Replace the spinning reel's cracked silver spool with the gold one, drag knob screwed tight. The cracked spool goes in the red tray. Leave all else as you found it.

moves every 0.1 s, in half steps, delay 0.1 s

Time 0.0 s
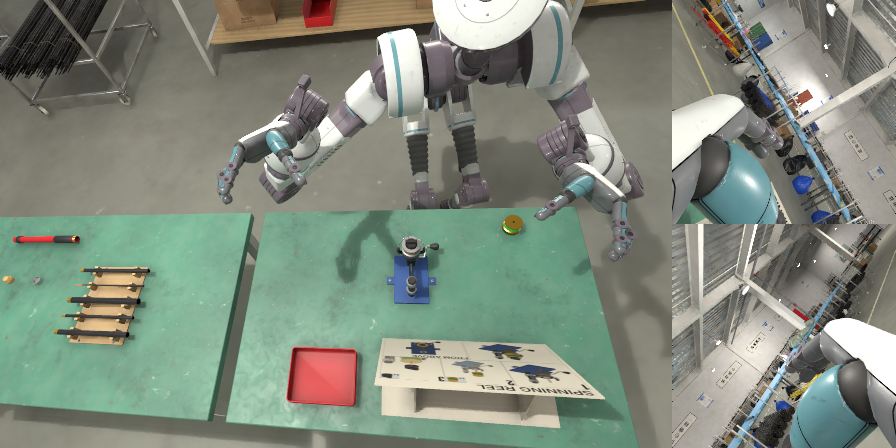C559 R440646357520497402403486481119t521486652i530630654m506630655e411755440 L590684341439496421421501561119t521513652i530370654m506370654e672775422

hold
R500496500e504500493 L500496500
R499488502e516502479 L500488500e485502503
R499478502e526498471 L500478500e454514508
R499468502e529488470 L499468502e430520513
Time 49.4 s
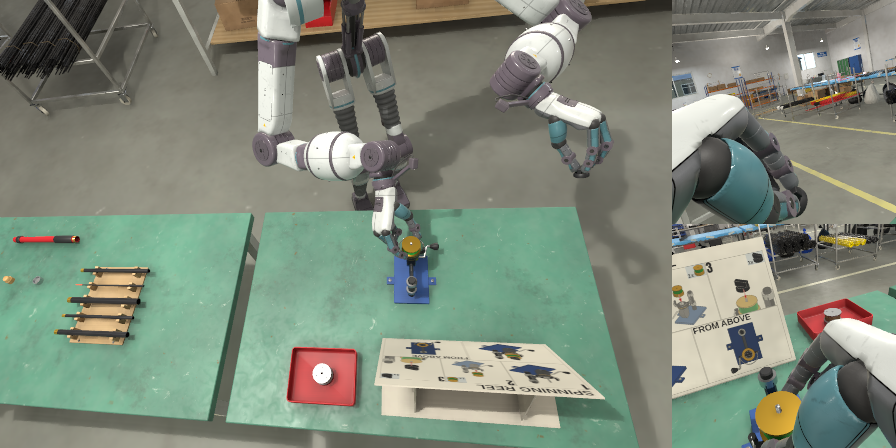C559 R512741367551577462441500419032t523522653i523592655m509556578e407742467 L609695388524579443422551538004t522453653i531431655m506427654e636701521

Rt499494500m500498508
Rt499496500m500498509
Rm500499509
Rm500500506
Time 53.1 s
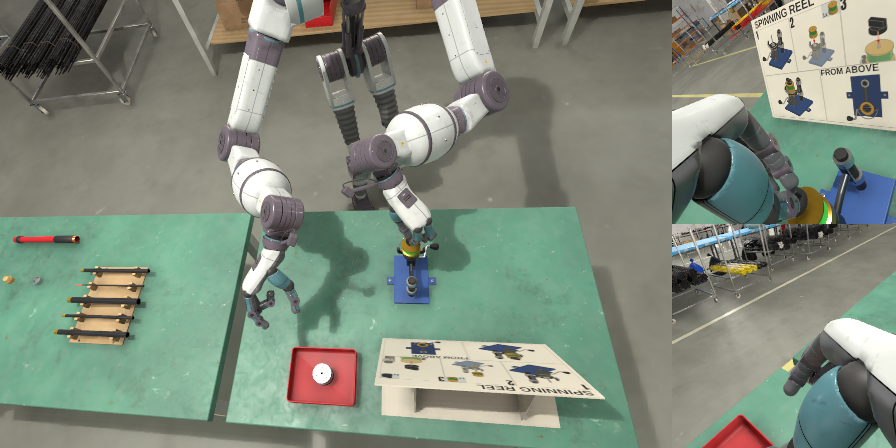C559 R429726317528576441409500458040t522517653i522599655m509555592e383724456 L513728366506600494429509570004t522453653i531431655m506427654e570711465

hold
hold
L497498501
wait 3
L501504498
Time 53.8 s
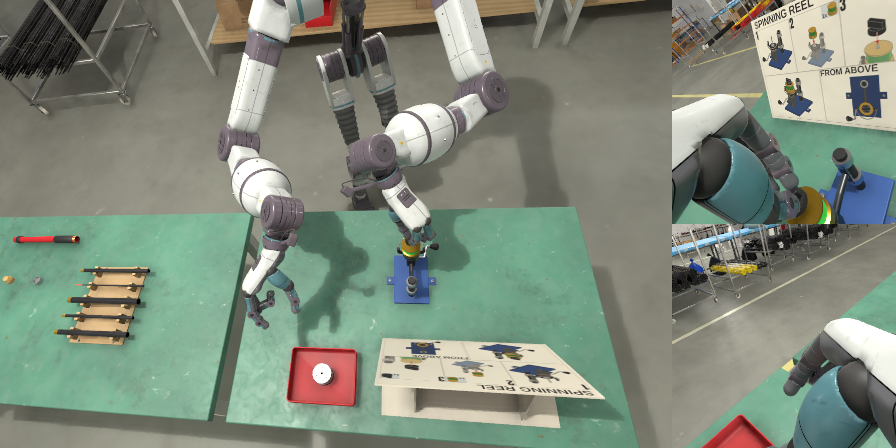C559 R429726318528576441409500458040t522517653i522599655m509555592e383724456 L512728367506600494429509570004t522453653i531431655m506427654e570711465

L501508498
L500510500500498500500
L500510500
L500512500
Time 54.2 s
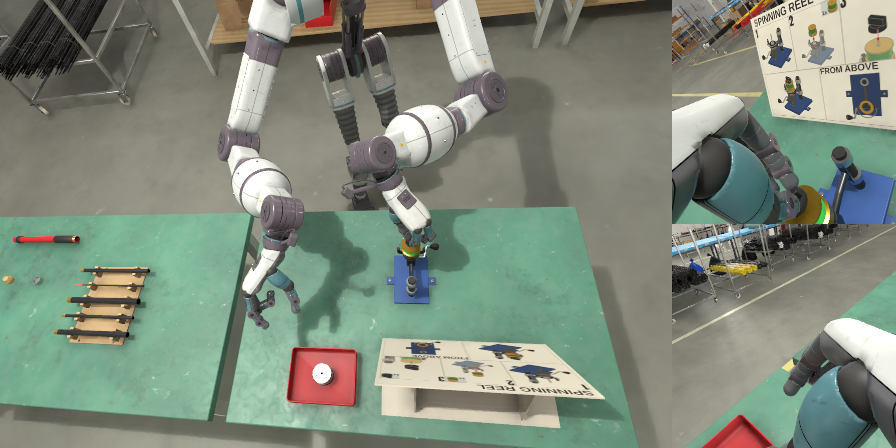C559 R429726318528576441409500458040t522517653i522599655m509555592e383724456 L512730366506600494428509569004t522453653i531431655m506427654e569712465

L500512500
L500512500
L500512500
L500514500500508500500
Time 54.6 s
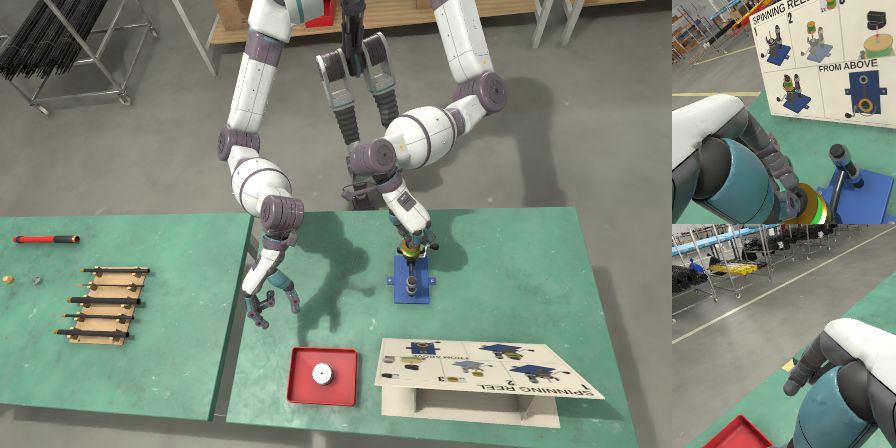C559 R429726318528576441409500458040t522517653i522599655m509555592e383724456 L512732366506600493429509569004t523454653i531431655m506428654e569712466

L500500500500500500500
hold
Lt502484494i498515494
hold
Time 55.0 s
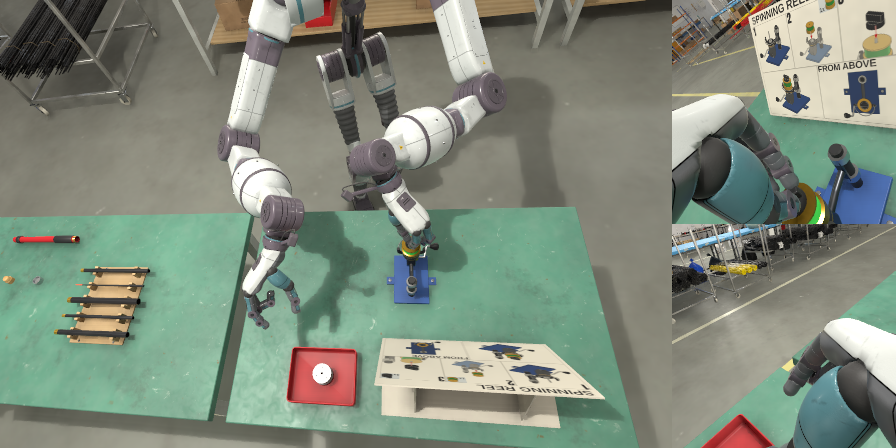C559 R429726317528576441409500458040t522517653i522599655m509555592e383724456 L512731366507600493429509569004t522454653i530431655m506427654e569712466

hold
hold
L502500501500516500500
L502500501500532500500
L502500501499540502500
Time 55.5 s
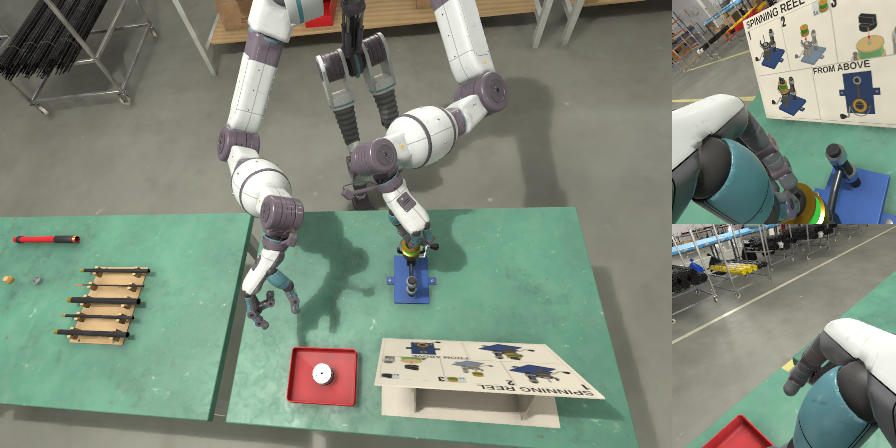C559 R429726317528576441409500458040t522517653i522599655m509555592e383724456 L512732366506600493437509577004t522454653i529431655m506428654e572712467

L503500502499538502500e550494517
L502500501499524502500
L502500501
hold
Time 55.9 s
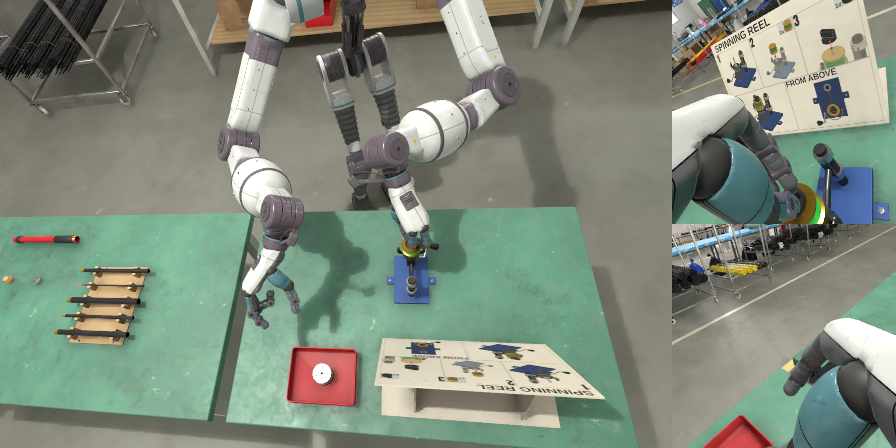C559 R429726318528576441409500458040t522517653i522599655m509555592e383724456 L512732366504600492451509587004t522454653i529431655m506428654e579712469

hold
Lt502487496i500511496m500502499
Lt501496499i500504499m500501500
Lt500501500i500499500m500499500
hold
Li500499500m500499500
Lt500501500m500499500
Lt500503500i500497500m500497500
Lt500507500i500491499m500493500
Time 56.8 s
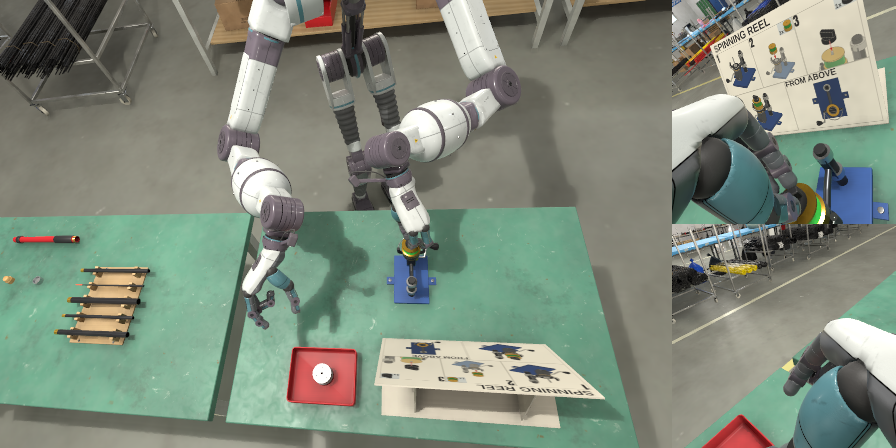C559 R429726318528576441409500458040t522517653i522599655m509555592e383724456 L512732366504600492451509587009t522457653i530428656m506426654e579712469

Lt499510500i500489499m500490500
hold
hold
Lm500500501
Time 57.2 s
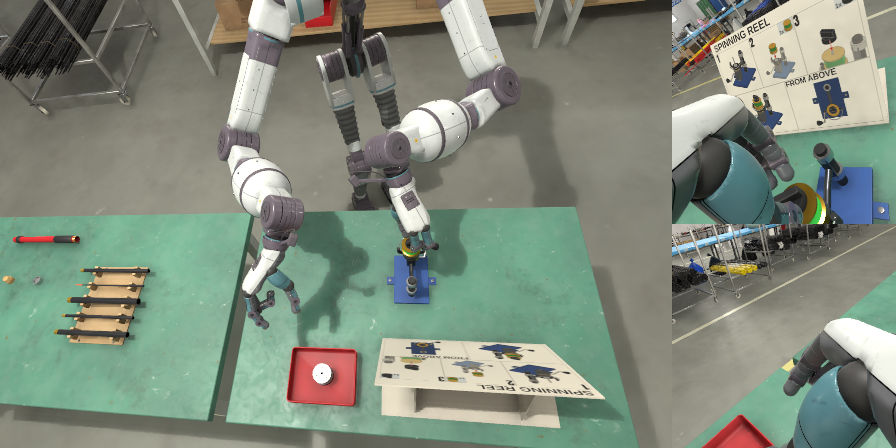C559 R429726317528576441409500458040t522517653i522599655m509555592e383724456 L512732366504600492451509587029t521466653i530418654m506416654e579712469

L504500498500504500500m500501500
L525496489500518500500
L546494476500530500500
L542496462502522501500
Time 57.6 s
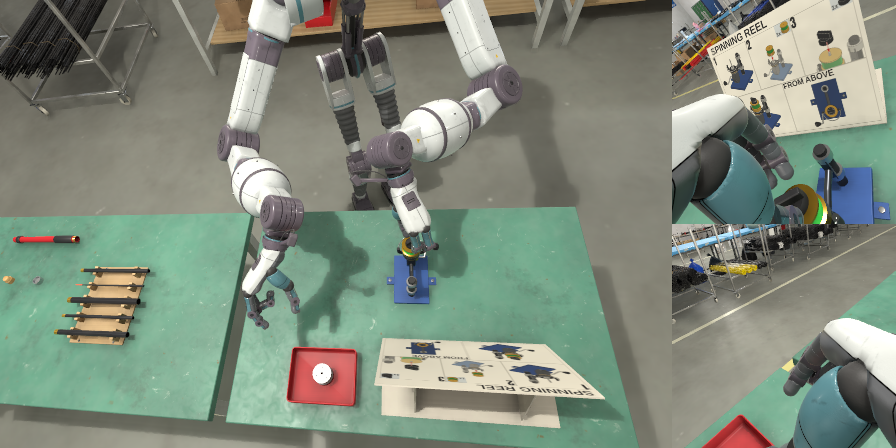C559 R428726317528576441409500458040t522517653i522599655m509555592e383724456 L515731365504600491458509590030t521467653i530417654m506417654e585710471

L521500452
L486500453499502502500e480484475
L461502468e469488473
L451500497t502497500
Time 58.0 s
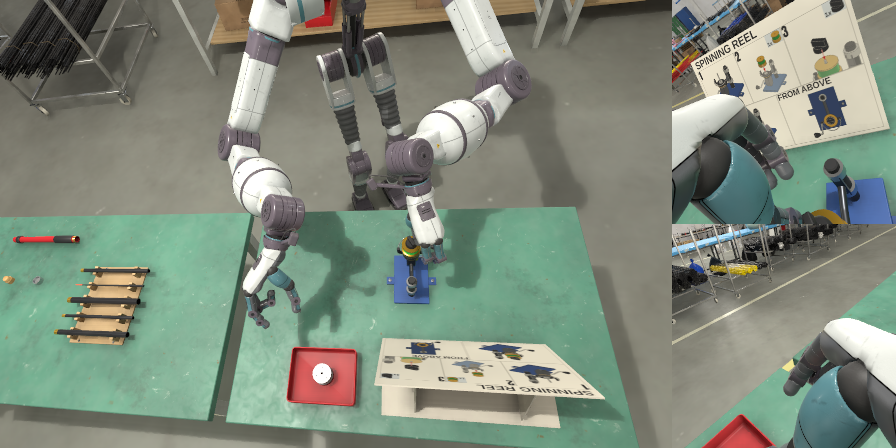C559 R429726318528576441409500458040t522517653i522599655m509555592e383724456 L517731356503600492465508593031t520468653i530417654m506417654e582707467

L457498524
L479500545
L506500550t501502500
L536502534t500504500
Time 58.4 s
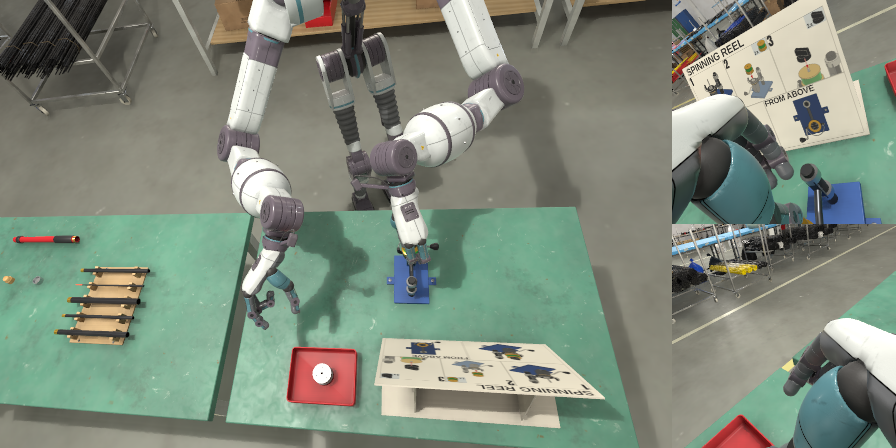C559 R429726317528576441409500458040t522517653i522599655m509555592e383724456 L510731361503600491465509593027t523464653i530417654m506417654e582710469

L551502511
L548502481t497503500e526486503
L531500458
L501498450t498499500
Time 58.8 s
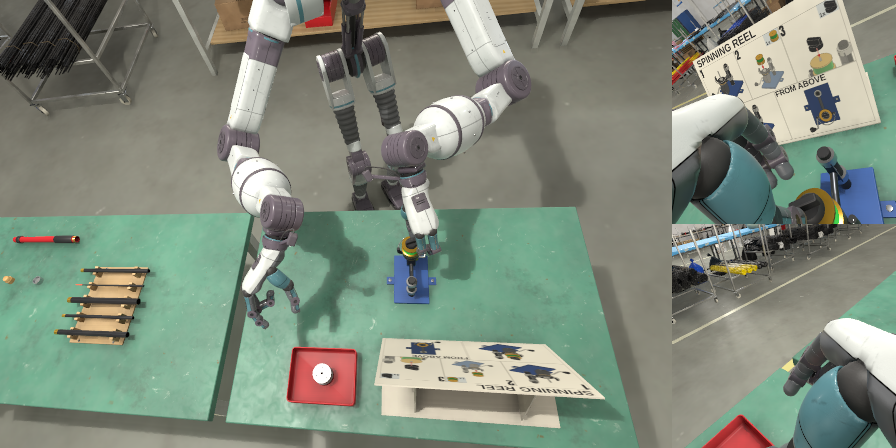C559 R429726318528576441409500458040t522517653i522599655m509555592e383724456 L518731363503600491465509593032t523470653i530417654m506417654e587710472

L471502458t499498500
L454502483t500497500
L450498511t502497500
L468500537
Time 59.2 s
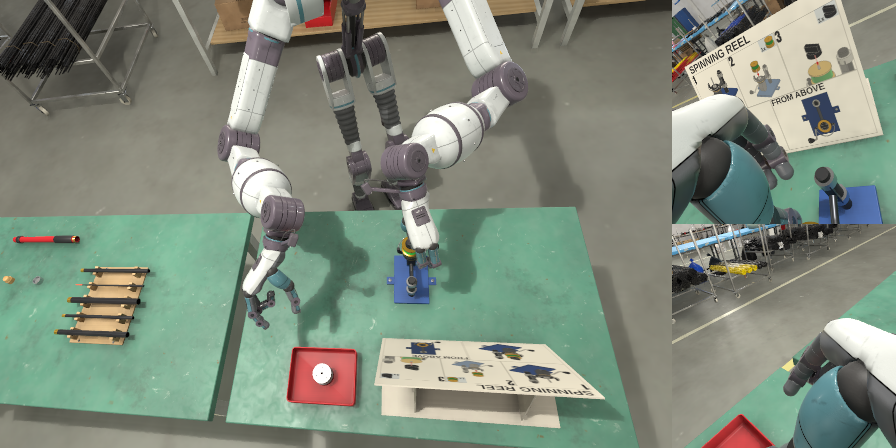C559 R429726317528576441409500458040t522517653i522599655m509555592e383724456 L513731355503600492465508593029t519466653i530417655m506417654e580708466

L490500550e516512516
L522502542t501503501
L543500525
L550502496t498503500
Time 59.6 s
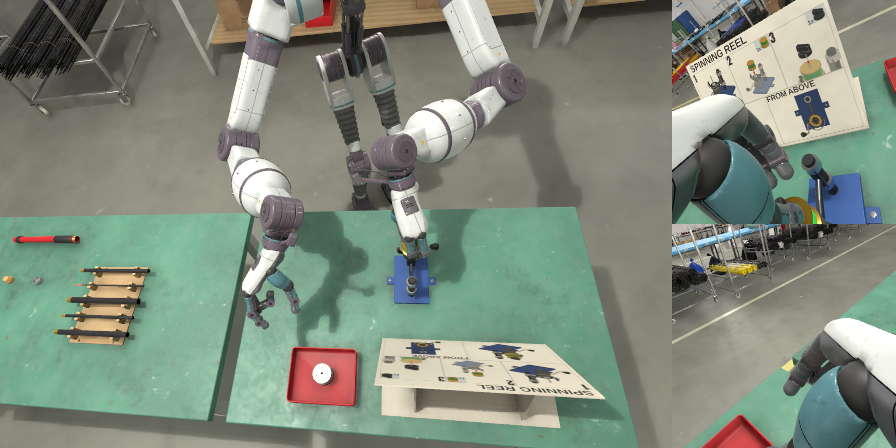C559 R429726318528576441409500458040t522517653i522599655m509555592e383724456 L512731363503600491465510593027t523465653i530417654m506417654e583710469

L542502471t497502500
L516500452
L488500449t498498499
L460500470t500497499e466488471
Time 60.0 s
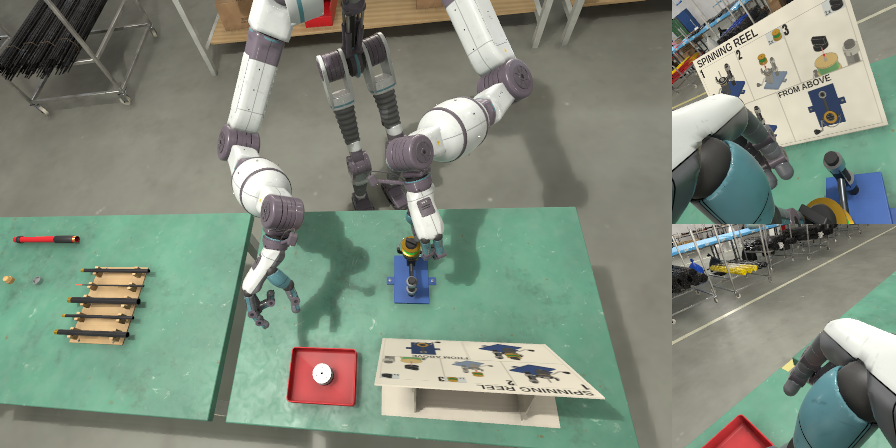C559 R429726318528576441409500458040t522517653i522599655m509555592e383724456 L519731358502600492465509593033t520471654i530417654m506417654e584708468

L449500496t501497499
L458500525t502498500
L477500544t502500500
L509500549t502502501
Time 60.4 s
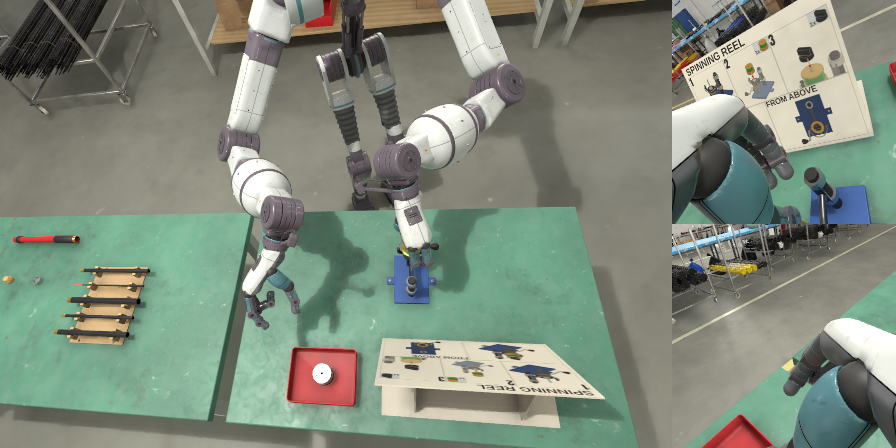C559 R429726317528576441409500458040t522517653i522599655m509555592e383724456 L510731358503600492465509593027t521464652i530417655m506417654e580709467

L534500538
L550502510t499503501
L549502482t498503501e528486504
L528502459t498501500
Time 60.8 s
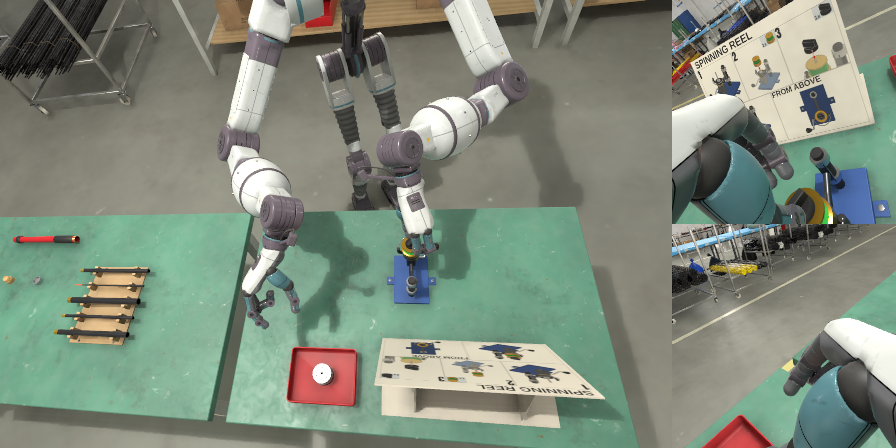C559 R429726318528576441409500458040t522517653i522599655m509555592e383724456 L517731364503600491465509593031t523469654i530417655m506417654e587710472

L502500448
L470502460t499497499
L456500480t500496499
L452498512t502497500
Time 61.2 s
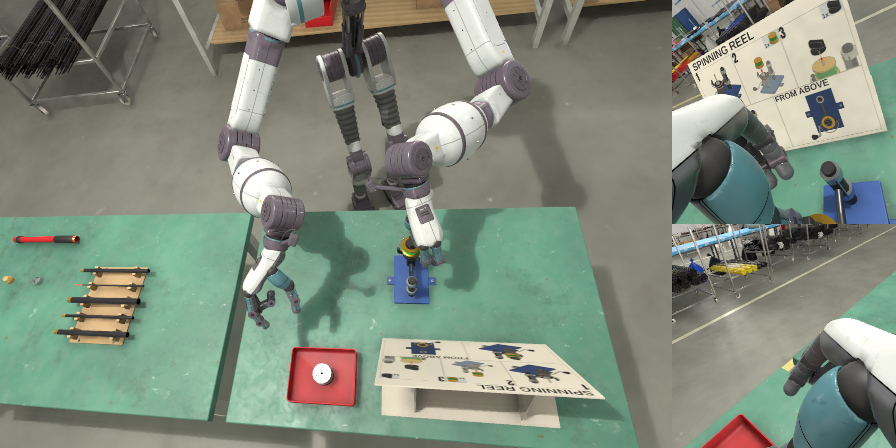C559 R429726317528576441409500458040t522517653i522599655m509555592e383724456 L516732355502600492465508593031t519468653i530417655m506417654e581708467

L466498536e494508503
L491500548
L520502546
L542502524t500503500
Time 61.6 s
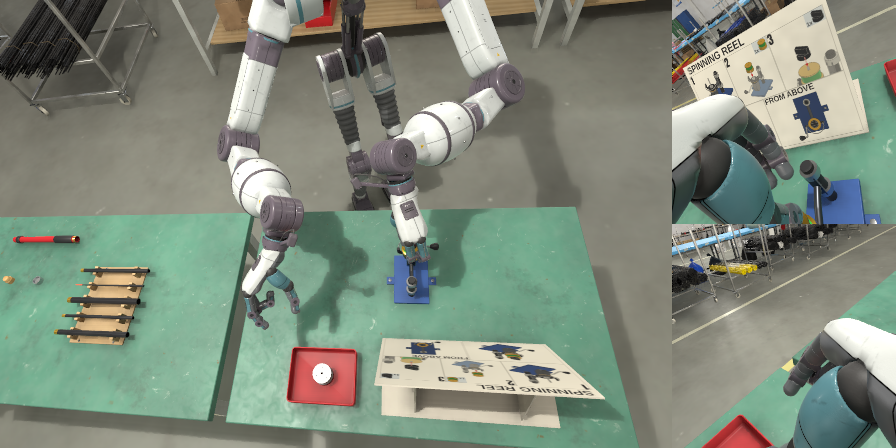C559 R428726317528576441409500458040t522517653i522599655m509555592e383724456 L511731362503600491465509593027t523464653i530417654m506417654e583710470

L547502502t498504500
L516506504
L480512519t497499500
L471508518t498498500
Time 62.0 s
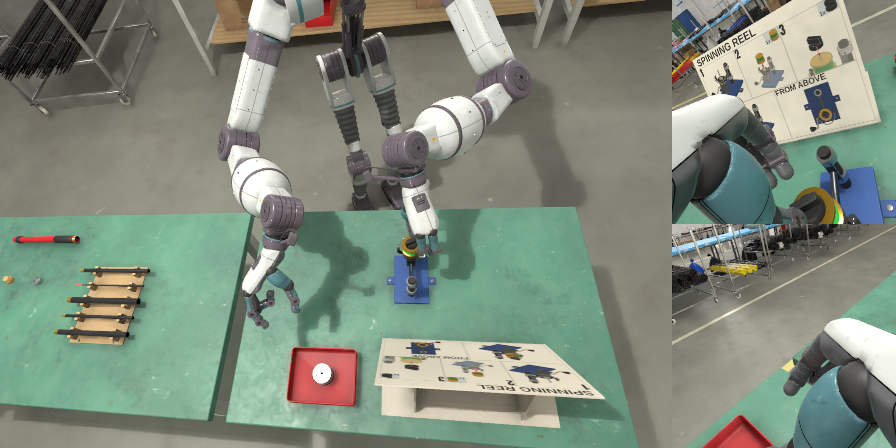C559 R429726318528576441409500458040t522517653i522599655m509555592e383724456 L516733365502600491465509593032t522469653i530417655m506417654e585712472

L486502508t500498500
L500500500501500498500
L503502499
Lt500498500i500501500m500501500
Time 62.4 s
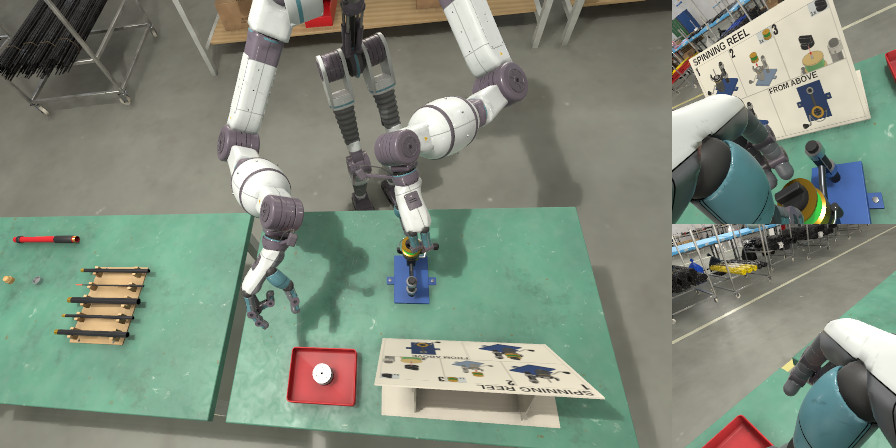C559 R429726318528576441409500458040t522517653i522599655m509555592e383724456 L513733367503600492465509593030t521467653i530417655m506417654e584712472

Lt500495500i500505500m500505500
Lt500495500
Lt500495500i500505500m500505500
Lt500495500i500505500m500505500
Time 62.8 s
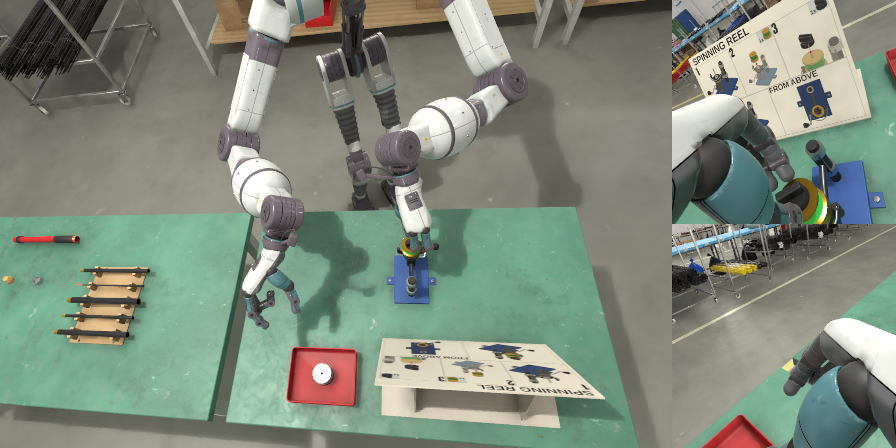C559 R429726318528576441409500458040t522517653i522599655m509555592e383724456 L513733367503600492465509593021t521463653i530421655m506422654e584712472

Lt500495500i500505500m500505500
Lt500495500i500505500m500505500
Lt500495500i500505500m500505500
Lt500495500i500505500m500505500
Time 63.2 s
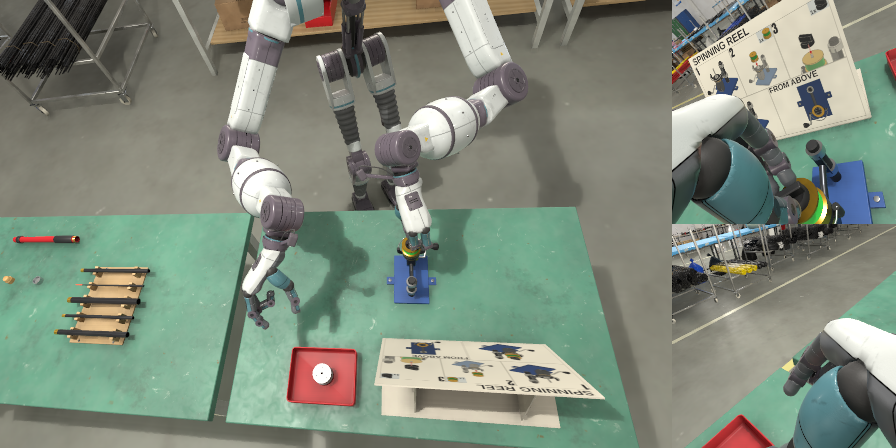C559 R429726318528576441409500458040t522517653i522599655m509555592e383724456 L513733367503600492465509593009t521457654i530427655m506428654e584712472

Lt500494500i500501500m500501500
Lt500496499i500500499m500499499
Lt501485495i500511496m500506497
Lt503472488i499521492m501512495
Lt505462481i499528487m501515493
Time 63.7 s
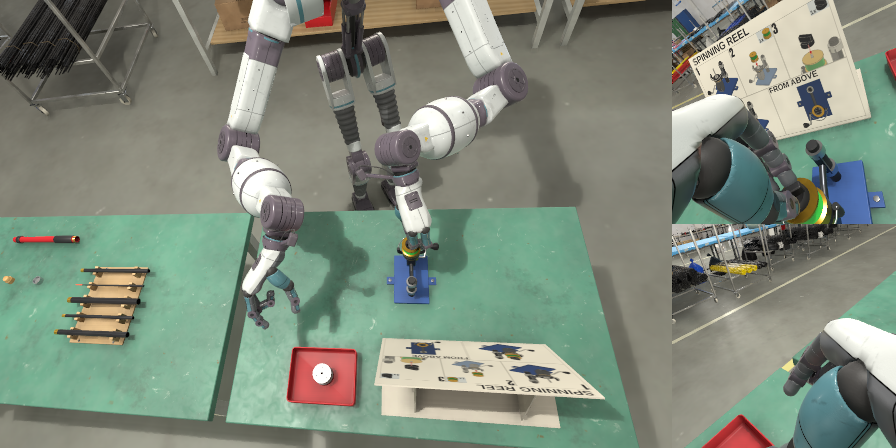C559 R429726318528576441409500458040t522517653i522599655m509555592e383724456 L513733367503600492465509593003t521453653i529429655m506430654e584712472

L500500500500504500500t505463482i499527488
L500500500500528500500e533488510
L501500498499554502500
L501500498499570502500
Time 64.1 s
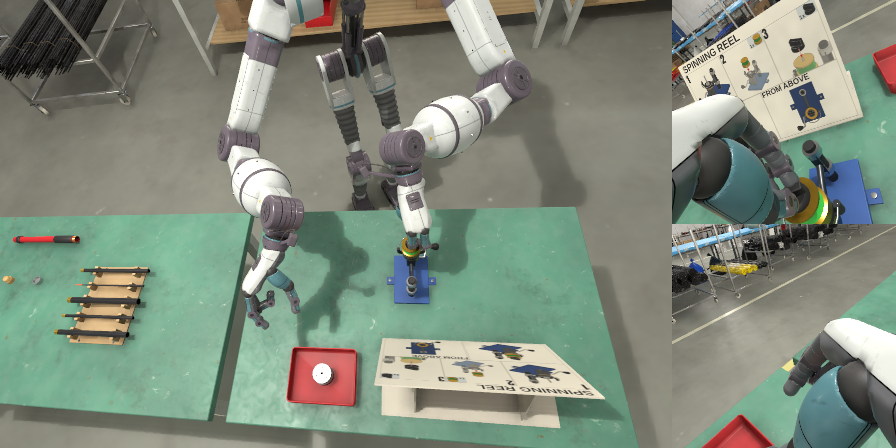C559 R429726317528576441409500458040t522517653i522599655m509555592e383724456 L514733367502600492483508598001t522452653i532431655m506430654e590710474

L500500500499576502500e570470519
L498500499498578503500
L498500499500578504500
L498500499500576504500
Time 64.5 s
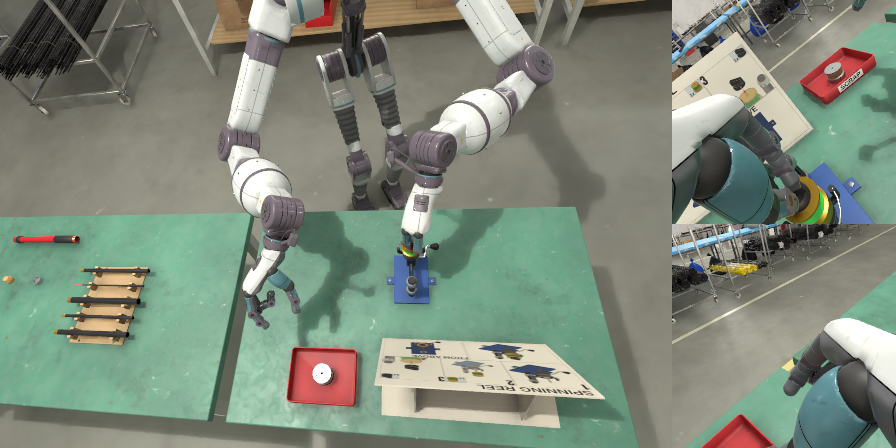C559 R429726317528576441409500458040t522517653i522599655m509555592e383724456 L514733366498600492530509595001t522452653i532430655m506431654e600705476

L496500500499574502500
L496498500499570502500i496528487
L495498501501566503500
L495498501501562503500i497529486m501510495
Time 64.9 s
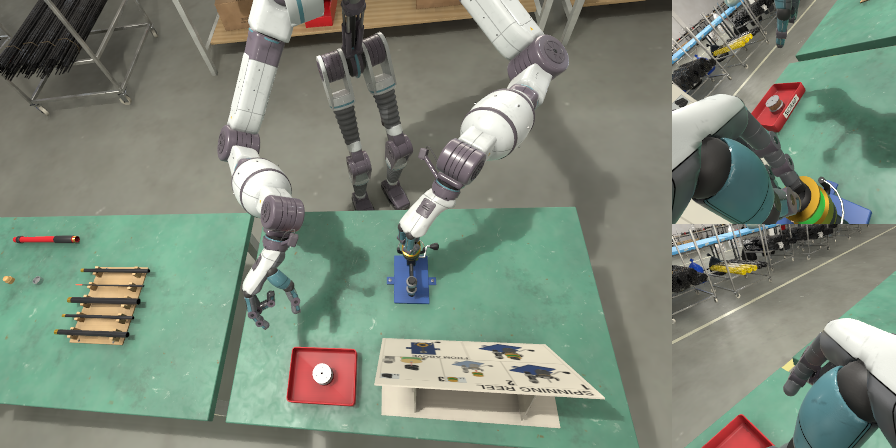C559 R429726317528576441409500458040t522517653i522599655m509555592e383724456 L514733365494600494577509564001t525452653i532428656m506433653e606695473

L494498503501558503500
L494498503501554503500
L494498503500548500500t500464482m500507496
L494498503500540500500e473484471
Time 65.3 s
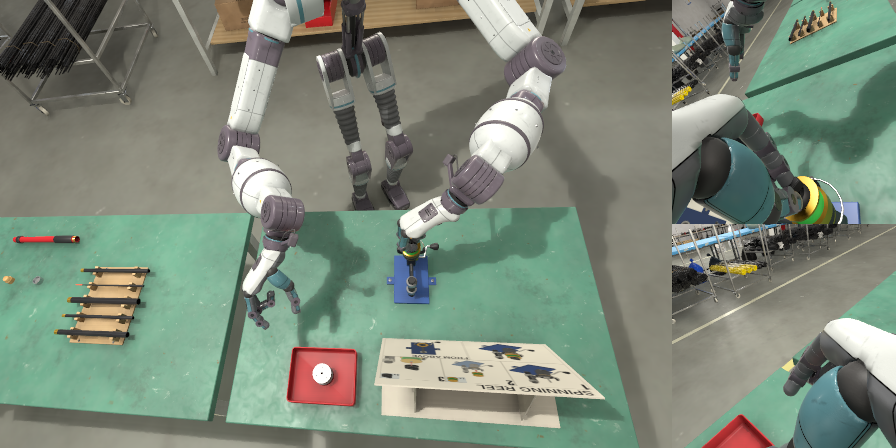C559 R429726317528576441409500458040t522517653i522599655m509555592e383724456 L514733365491600497594509531000t526452653i527427656m507436652e600693468

L494498503500532500500i502532485m500504498
L494498503500520500500
Lt497463482i502533485
hold
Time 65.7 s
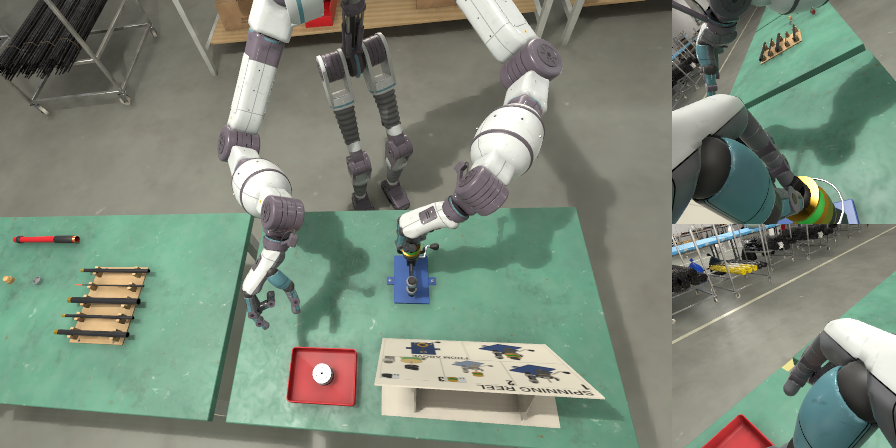C559 R429726317528576441409500458040t522517653i522599655m509555592e383724456 L514733365490600498598510518001t527453653i528427656m506437652e598691465

L494498506503504499500
Lt495463482i501532485
hold
Lt497472488i501525490m500502499
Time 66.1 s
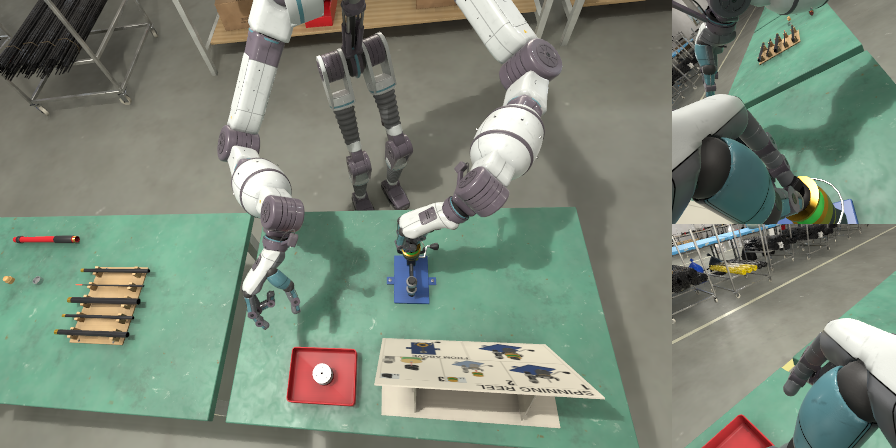C559 R429726317528576441409500458040t522517653i522599655m509555592e383724456 L514733365491600499598510518001t527453653i528426656m506437652e597691464

Lt498490497i500509498m500501500
Lt500501500i499500500m500499500
L494496506i500499500
Lt500500499
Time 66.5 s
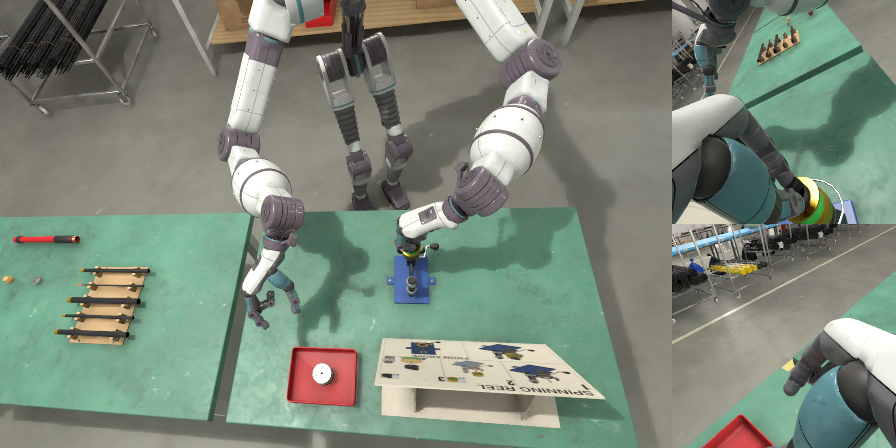C559 R429726317528576441409500458040t522517653i522599655m509555592e383724456 L513733365491600499598509517005t527456654i527425656m506436652e597691464

L497496505i501499500m500499500
L499496502t500501499i500498499m500497500
L500492500t499505500i501495499m500491501
L500486500t496510500i502493498m500487501
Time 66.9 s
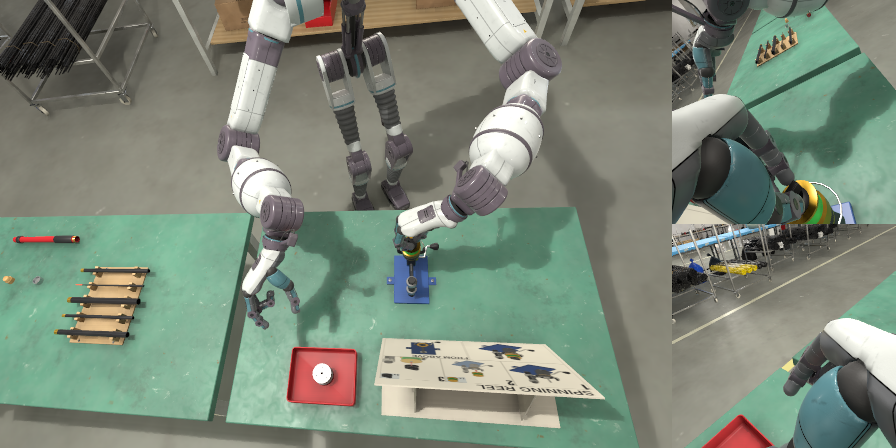C559 R429726318528576441409500458040t522517653i522599655m509555592e383724456 L513732366491600499598509517011t526457653i528422655m506431653e597691464

L500474500t496511500i502492499m500486502
L502464501498500499500t497510500i501492500m500487501
L512454507496500500500t498510500i500492500m500488501
L525450517490500501500t499510500i500491500m500489500
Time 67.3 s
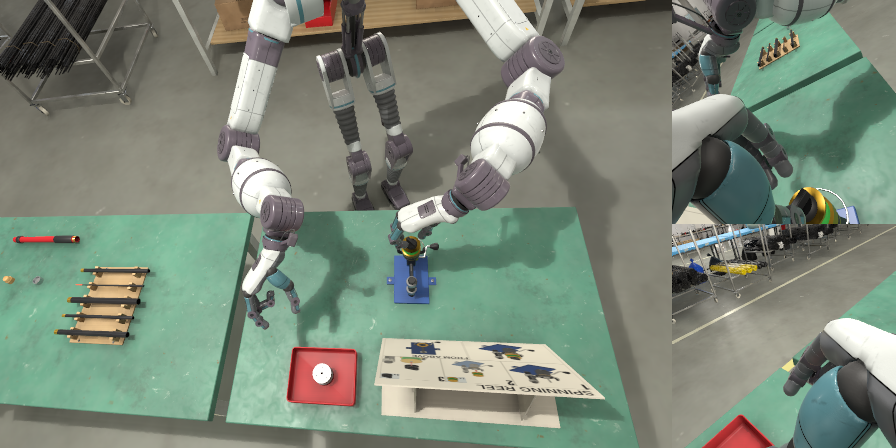C559 R429726317528576441409500458040t522517653i522599655m509555592e383724456 L514725366491600497598509516038t522471653i529411655m506414654e599688464

L543454529478498502500t499511500i500491500m500489500e567496545
L558464540468498500500t499511500i500490500m500489500e585504569
L568470546462498502500t500511500i500490500m500489500e589512586
L569470549462498502500t500511500i500489500m500489500
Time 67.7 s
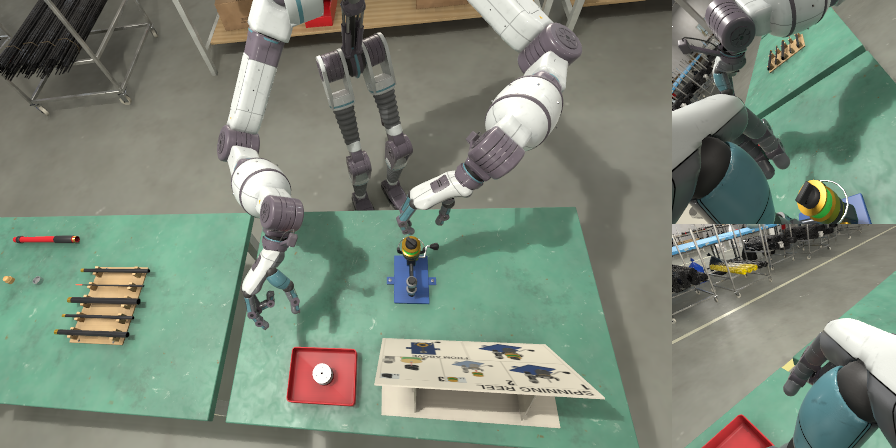C559 R429726317528576441410500457040t522517653i522599655m509555592e383724456 L524717373491597477598513515065t521484653i530399655m506399654e615689477

L567472545464498503500t500508500i500493500
L561476542467500502500
L555480536471500502500
L549480530474500501500
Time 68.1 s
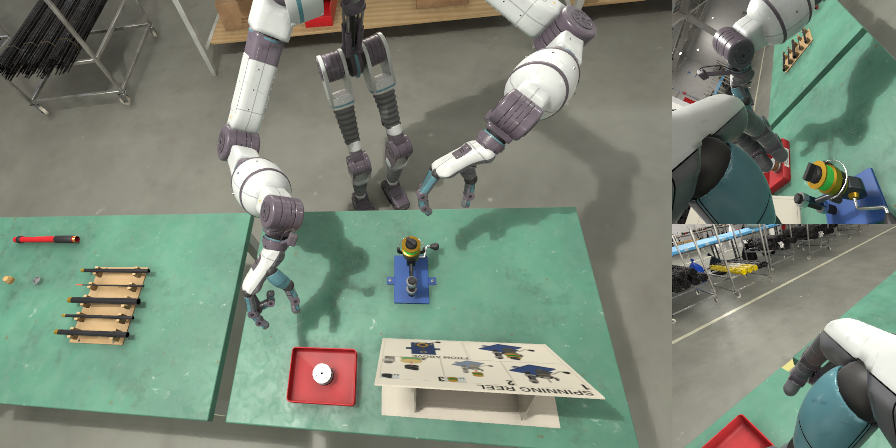C559 R429726318528576441409500457040t522517653i522599655m509555592e383724456 L537711381491588453598517512080t521492653i530392655m506392654e629692496

L542484527479498500500
L535486523481498501500
L527490518486500501500
L521494512488500500500
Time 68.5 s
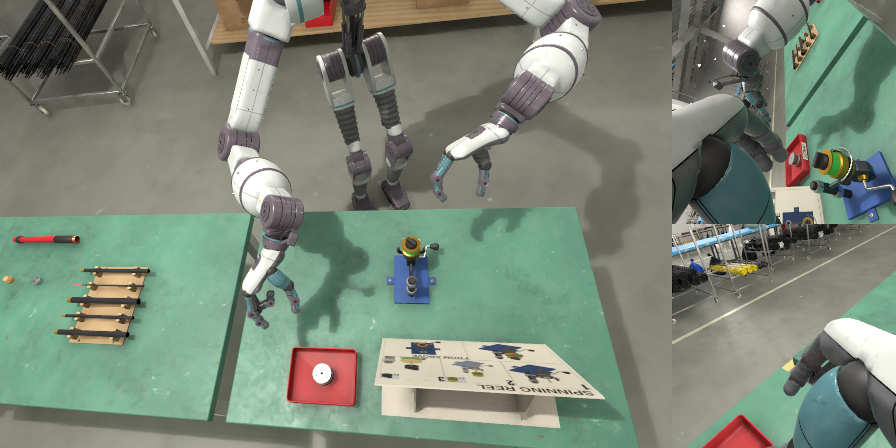C559 R429726318528576441409500457040t522517653i522599655m509555592e383724456 L545707386491581441598519511080t521492653i530392655m506392654e635693508

L512496507
hold
hold
hold
